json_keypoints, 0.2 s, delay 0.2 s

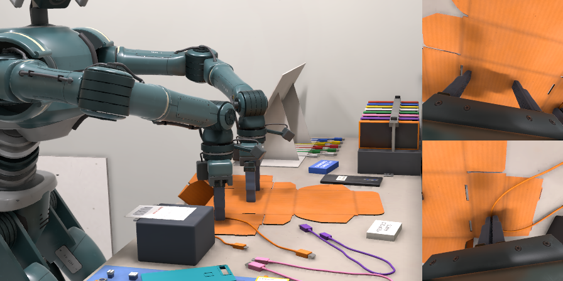R 458 -156 16, 0 -2 -100, 24 -97 2, 3. L 512 29 15, 0 0 -100, -2 -100 0, 90. Base. Camera 659 -1480 432, -16 97 -19, 99 15 -3
{"right": {"points": [458.3, -153.9, 136.4, 455.4, -144.7, 16.3, 460.8, -167.2, 16.7]}, "left": {"points": [511.3, 29.8, 135.1, 511.0, -26.0, 15.4, 512.7, 84.5, 14.9]}, "base": [0.0, 0.0, 0.000]}

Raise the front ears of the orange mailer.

{"right": {"points": [477.1, -171.2, 155.3, 474.1, -161.6, 35.1, 479.8, -185.3, 35.6]}, "left": {"points": [511.5, 30.7, 132.6, 511.1, -25.9, 13.3, 512.8, 84.5, 12.0]}}
